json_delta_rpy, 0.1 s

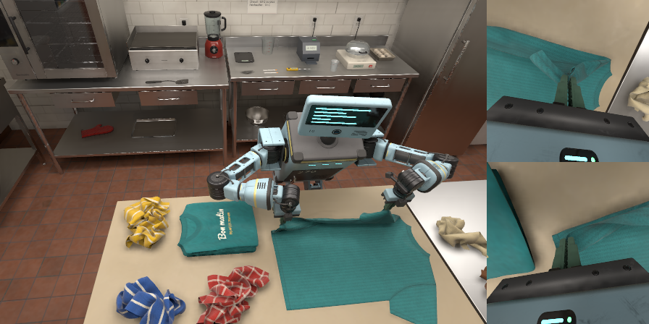R 373 -227 913, -16 -1 -99, -1 100 0, 3. L 405 229 999, -17 0 -98, 0 100 0, 4. Base. Camera 1173 -527 2004, -74 10 -67, 11 99 3

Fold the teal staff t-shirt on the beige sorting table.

{"right": {"position": {"x": 6.8, "y": 0.3, "z": -3.0}, "rotation": {"roll": 0.0, "pitch": 2.0, "yaw": 0.1}, "grip": 0.00}, "left": {"position": {"x": 13.2, "y": -0.3, "z": -5.3}, "rotation": {"roll": 0.0, "pitch": 2.2, "yaw": -0.1}, "grip": 0.06}}
